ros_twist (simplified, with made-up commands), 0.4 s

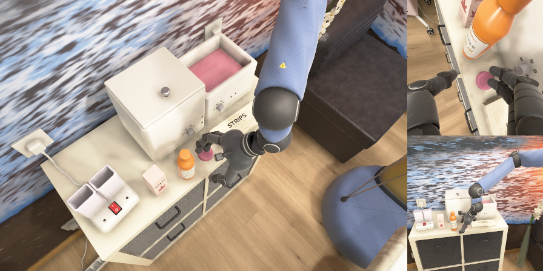R 683 -642 37, 34 -42 -84, -36 -88 29, 67, tips 0 -50 177, 15 40 178, -15 39 178. Camera 901 -437 802, -31 -33 -89, -75 66 2

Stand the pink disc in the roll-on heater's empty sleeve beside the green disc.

twist: {linear: {x: -0.015, y: -0.013, z: 0.016}, angular: {x: 0.19, y: -0.15, z: -0.31}}
gripper: {position: 0.047}
thumb: {thumb_x: 0.000, thumb_y: 0.027, thumb_z: -0.005}
index: {index_x: 0.000, index_y: -0.020, index_z: -0.005}
middle: {middle_x: 0.000, middle_y: -0.020, middle_z: -0.005}
